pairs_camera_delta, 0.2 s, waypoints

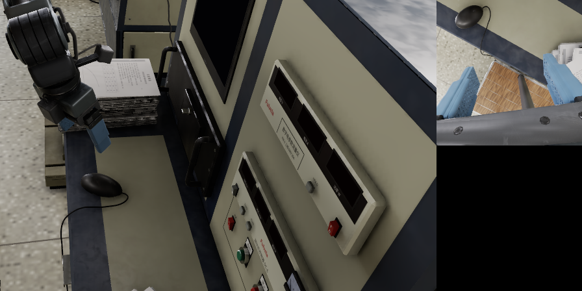R -241 -24 899, 9 60 80, 80 43 -41, 82. Camera 908, 14 -77 -62

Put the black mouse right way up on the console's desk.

position x=-25 y=+9 z=+113 rotation rx=-4.3 ry=+22.1 rz=+12.9
